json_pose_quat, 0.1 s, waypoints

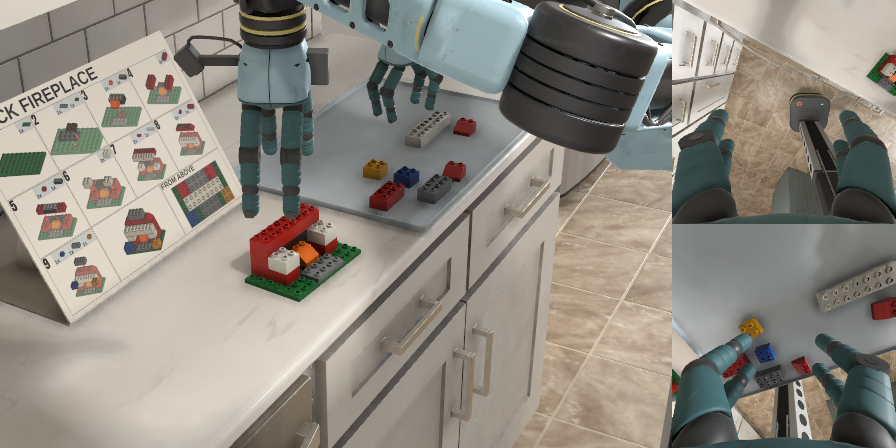R 350 -471 1029, 0 1 -100, -74 -67 0, 65, tips 19 -41 131, 19 40 131, -19 40 131, -19 -41 131. L 452 290 1274, 0 0 -100, 0 -100 0, 112, tips 19 66 131, 19 -66 131, -19 -66 131, -19 66 131. Base. Camera 315 1206 1726, 8 -87 -48, -100 -8 -1
{"right": {"position": [0.350, -0.471, 1.029], "rotation": [0.003, -0.914, 0.405, 0.003], "gripper": 0.065, "thumb": [0.019, -0.041, 0.131], "index": [0.019, 0.040, 0.131], "middle": [-0.019, 0.040, 0.131], "ring": [-0.019, -0.041, 0.131]}, "left": {"position": [0.452, 0.290, 1.274], "rotation": [0.001, 1.000, 0.001, -0.001], "gripper": 0.112, "thumb": [0.019, 0.066, 0.131], "index": [0.019, -0.066, 0.131], "middle": [-0.019, -0.066, 0.131], "ring": [-0.019, 0.066, 0.131]}, "base": [0.000, 0.000, 0.000]}

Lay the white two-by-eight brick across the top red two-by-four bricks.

{"right": {"position": [0.317, -0.542, 1.015], "rotation": [0.001, -0.960, 0.281, 0.002], "gripper": 0.066, "thumb": [0.019, -0.042, 0.131], "index": [0.019, 0.041, 0.131], "middle": [-0.019, 0.041, 0.131]}, "base": [0.000, 0.001, 0.000]}
